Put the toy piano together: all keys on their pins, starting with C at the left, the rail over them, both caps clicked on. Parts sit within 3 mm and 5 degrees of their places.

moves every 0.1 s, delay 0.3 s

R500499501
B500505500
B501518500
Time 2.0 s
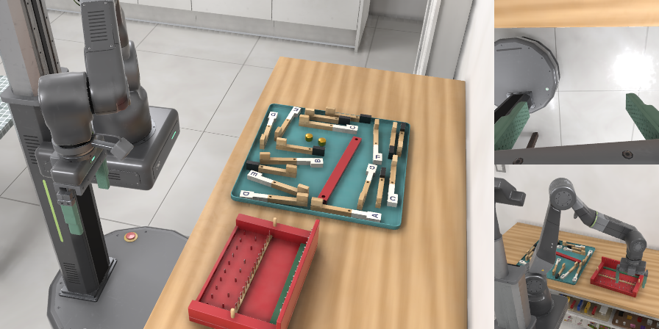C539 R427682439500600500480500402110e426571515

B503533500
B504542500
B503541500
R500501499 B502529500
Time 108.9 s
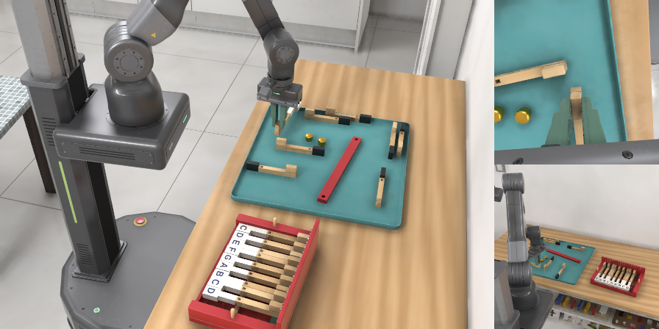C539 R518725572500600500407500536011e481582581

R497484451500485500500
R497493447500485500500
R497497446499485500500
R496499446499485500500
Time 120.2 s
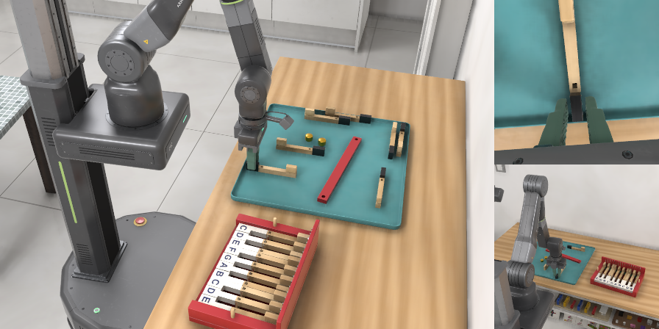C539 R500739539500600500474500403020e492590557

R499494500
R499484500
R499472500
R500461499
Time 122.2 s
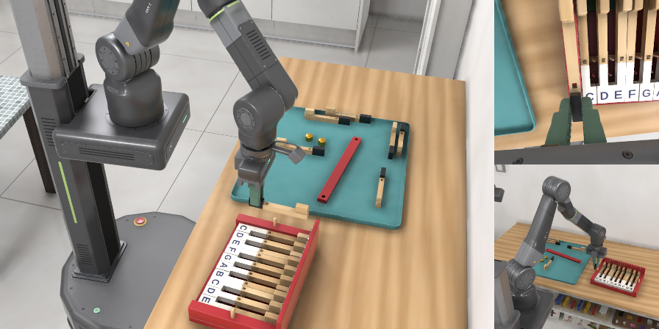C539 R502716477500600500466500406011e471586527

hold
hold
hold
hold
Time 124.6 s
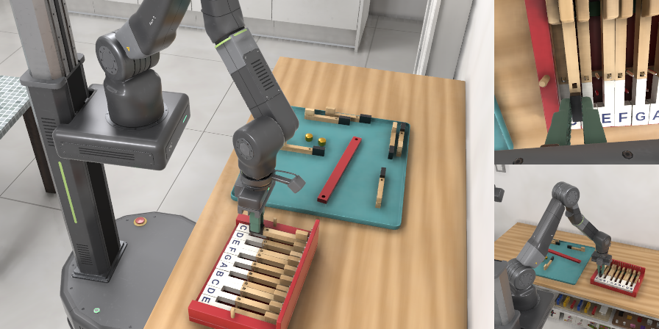C539 R502730473500600500467500406011e477594518

R499506501
R499503501500501500500
hold
hold
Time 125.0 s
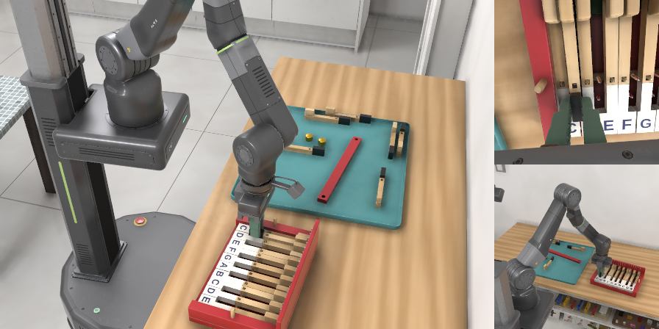C539 R502733473501600500467500406011e479596517

R499498501500500500510
R499498501500500500506
hold
hold
hold
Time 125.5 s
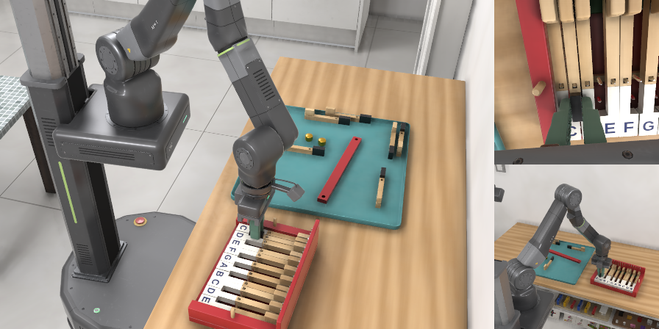C539 R502734473501600500466500406011e479596517

hold
R499498501
R499488501
R500477502
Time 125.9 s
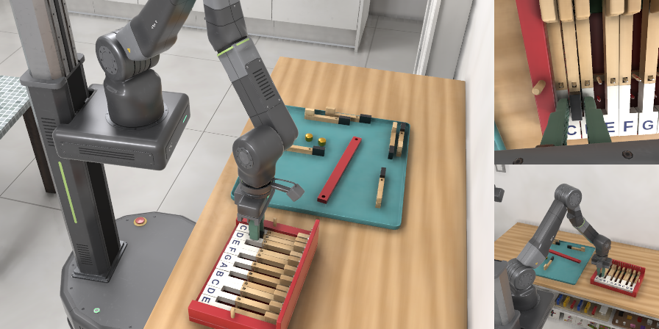C539 R502734473500600500466500406017e479596517

R504470505500505500500
R512468510500512500500
R524473518500517500500
R535481526500520501500
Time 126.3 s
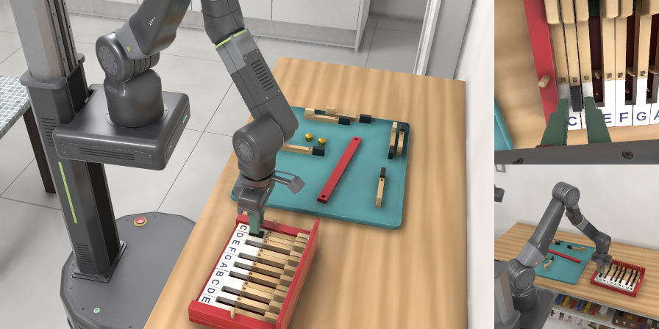C539 R503725473501600500463500407017e476591521

R541490531500521501500
R543496532500522500500
R543499532500522499500
R542500532500522499500
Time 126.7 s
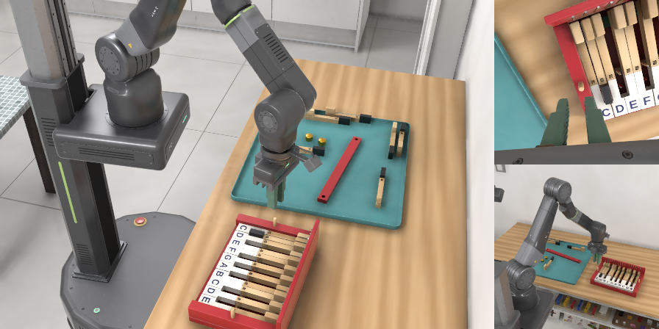C539 R517717483500600500438500422017e479588531

R542503532500522499500
R542507531500522500500
R541511530501521500500
R541513530501521499500
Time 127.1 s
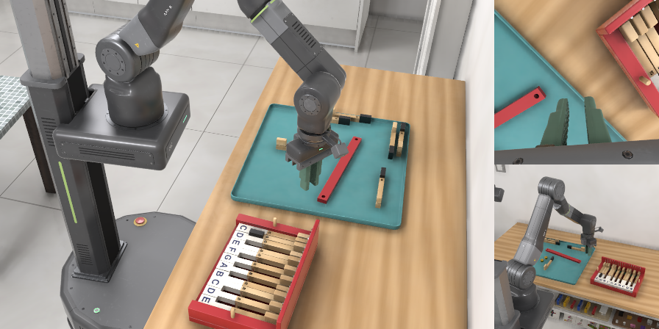C539 R536717497500600499415500447017e488591539

R541514530500522499500
R540515530500522499500
R540515530500522499500
R540513530500522500500
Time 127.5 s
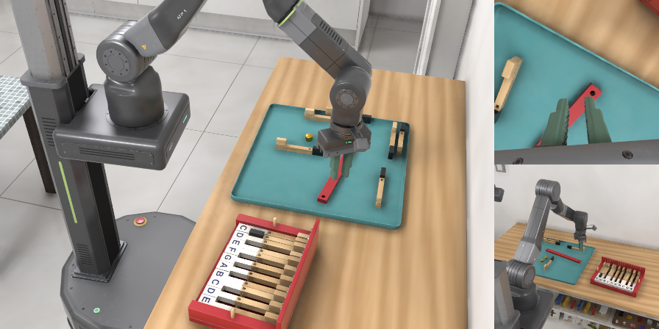C539 R555723510500600500403500477017e499599546

R539510529500520500500
R536507526500518499500
R528504520500515499500
R518502514500510499500
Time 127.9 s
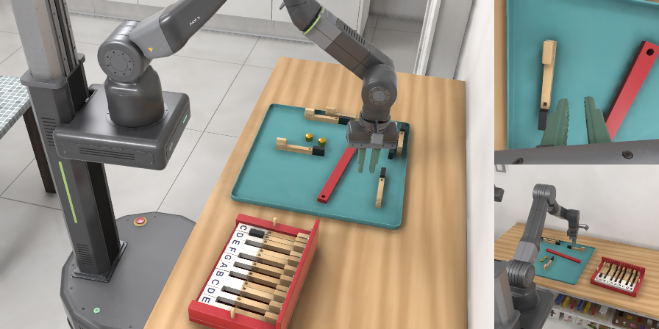C539 R573729523499600500400499510017e510610553

R509500507500505499500
hold
hold
hold
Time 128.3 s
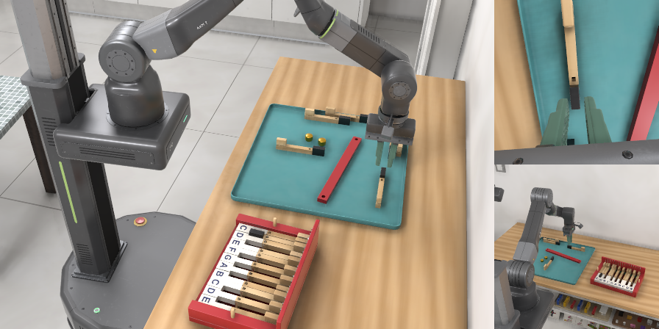C539 R583731530500600499403500526017e514615557

hold
hold
hold
R499499499
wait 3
R499509500500500500503
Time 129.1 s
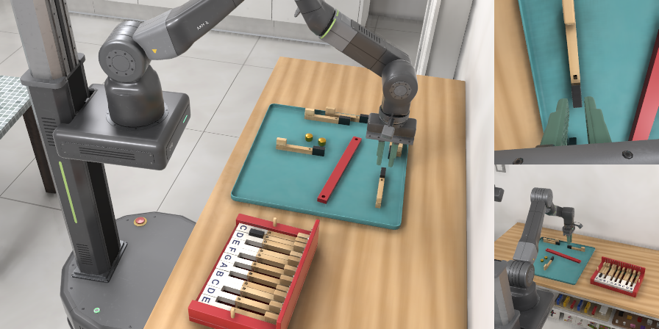C539 R583730530500600500403500526017e514615556

R499518500
R499519500500501500500
R499514500
R499506500
R499501500
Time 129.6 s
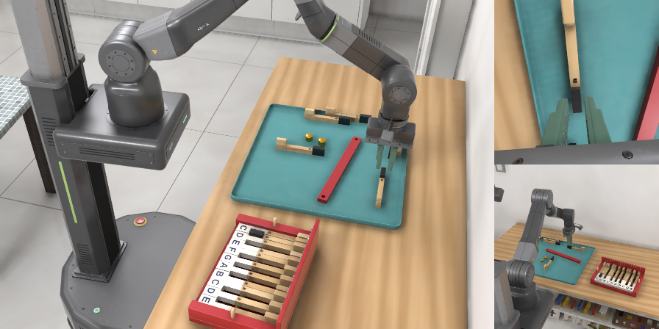C539 R583736530500600500403500526020e516619556

hold
hold
hold
hold
R499499500500500500480
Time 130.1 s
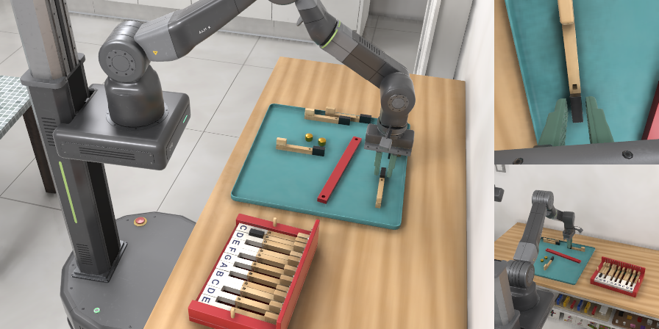C539 R582738530500600500404500527020e517620556

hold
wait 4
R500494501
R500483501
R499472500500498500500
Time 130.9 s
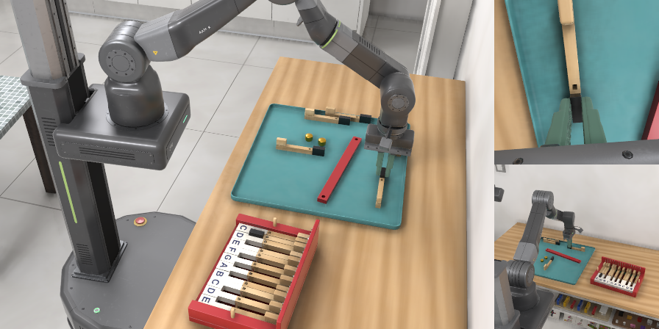C539 R582738530500600500404500527011e517620556

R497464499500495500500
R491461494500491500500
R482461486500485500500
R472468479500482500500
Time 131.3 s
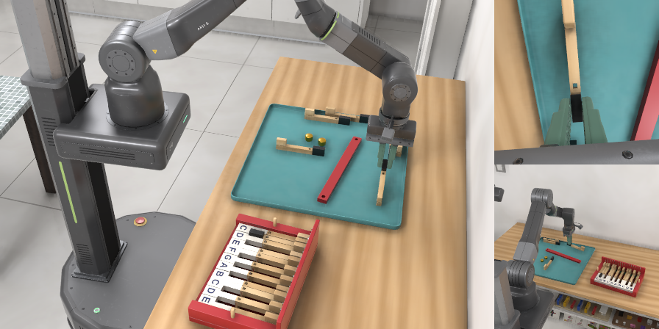C539 R582728529500600500403500523012e513613556

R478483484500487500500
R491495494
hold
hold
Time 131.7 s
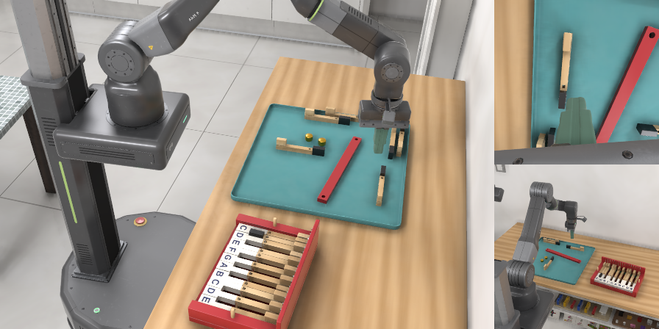C539 R573715523501600500400501501000e504602553

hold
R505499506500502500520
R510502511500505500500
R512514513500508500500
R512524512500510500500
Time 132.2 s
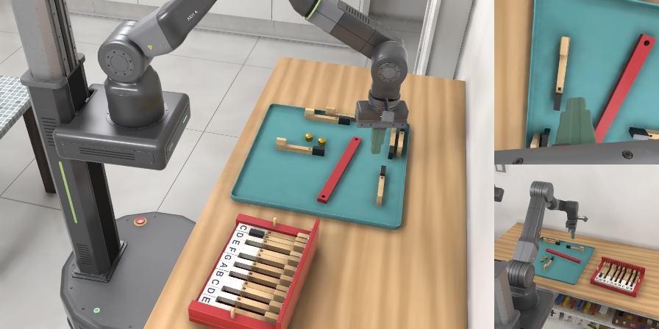C539 R573715523500600500400500501000e504603554

R511528512500511500500
R509526510500510500500
R508520508500508499500
R507512507500505499500
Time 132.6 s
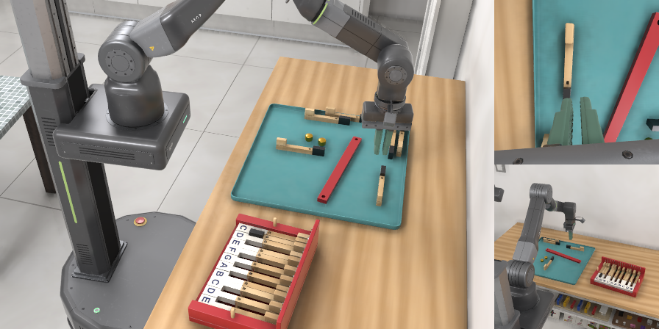C539 R579722528500600500401500514020e510610556

R504504505500503500500
R500501502
hold
hold
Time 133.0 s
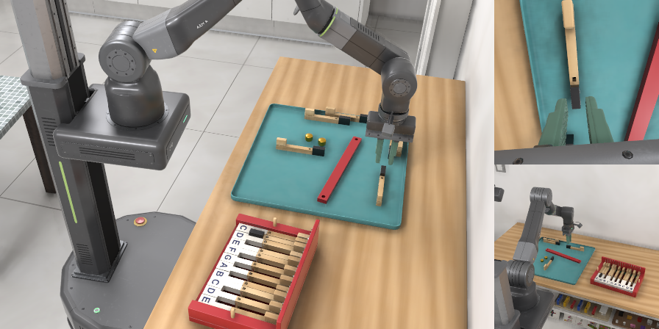C539 R583730532500600500403500525020e514615558

R499508500
R499518500
R499519500
R499514499
